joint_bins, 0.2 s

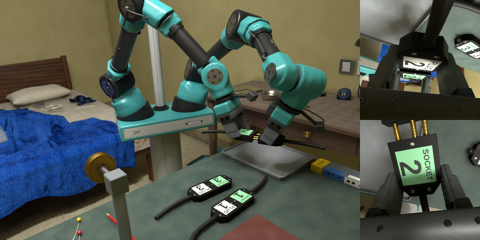R joints -31 49 103 -41 20 25, 645 106 926, 30 25 -92, 65 -76 0, 54. L joints -6 58 59 0 84 -130, 725 174 928, -35 -29 -89, 65 -76 -1, 55. Camera 1414 -294 1283, -91 25 -34, 29 96 -7

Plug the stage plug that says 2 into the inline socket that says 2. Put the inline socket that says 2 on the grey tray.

128 128 129 126 126 130 120 127 125 136 128 123 129 121
